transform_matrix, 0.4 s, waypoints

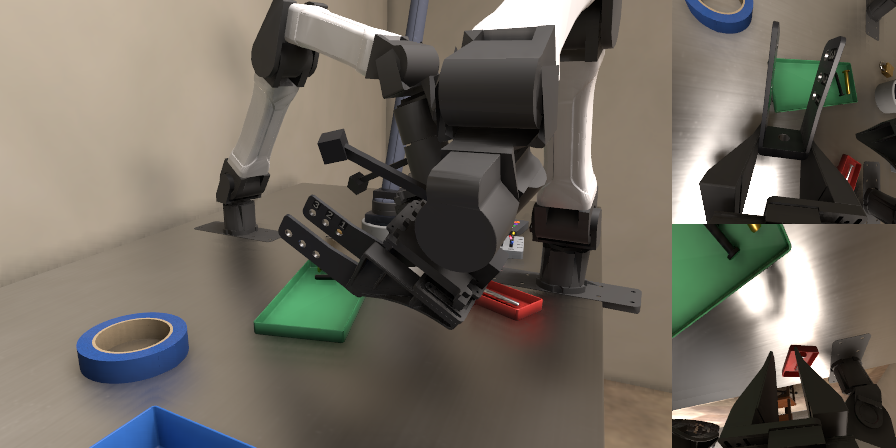R 177 136 911, 0 32 -95, -100 5 1, 27. L 375 149 948, -23 -57 -79, -97 4 25, 50. Camera 820 378 1135, -83 -50 -26, -51 86 -1
right matrix: -0.049 -0.999 0.003 0.177 -0.945 0.048 0.323 0.136 -0.322 0.013 -0.947 0.911; gripper: 0.027
left matrix: 0.109 -0.968 -0.228 0.375 -0.824 0.040 -0.565 0.149 0.556 0.249 -0.793 0.948; gripper: 0.050

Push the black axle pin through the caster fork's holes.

right matrix: 0.311 -0.950 0.018 0.193 -0.948 -0.309 0.072 0.045 -0.063 -0.039 -0.997 0.907
left matrix: 0.109 -0.968 -0.227 0.375 -0.823 0.040 -0.567 0.149 0.557 0.249 -0.792 0.948; gripper: 0.040
